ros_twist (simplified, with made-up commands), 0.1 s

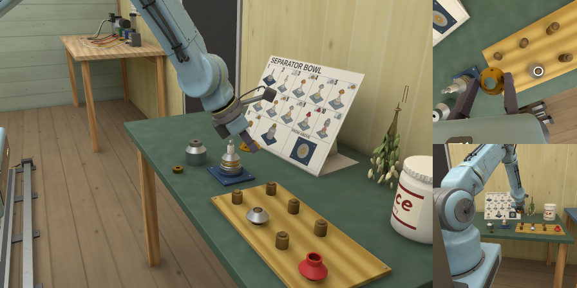R 678 -154 140, 54 -15 -83, -26 -97 1, 46. Base. Camera 287 -787 449, 40 83 -38, 90 -43 0

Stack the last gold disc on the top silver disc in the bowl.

twist: {linear: {x: 0.042, y: 0.231, z: -0.014}, angular: {x: 0.00, y: 0.00, z: 0.00}}
gripper: {position: 0.037}
cmd_vel: {linear: {x: 0.000, y: 0.000}, angular: {z: 0.00}}
